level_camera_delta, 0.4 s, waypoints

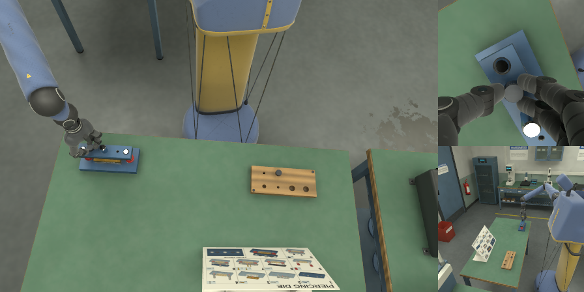R -426 1182 498, -2 100 0, 54 1 84, 14, tips 0 -19 176, 15 17 178, -15 18 177. Base. Camera 1323, 7 91 40, 100 -7 0

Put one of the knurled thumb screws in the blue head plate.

R502501499500504500504t500497500i500502500m500502500 B500500500
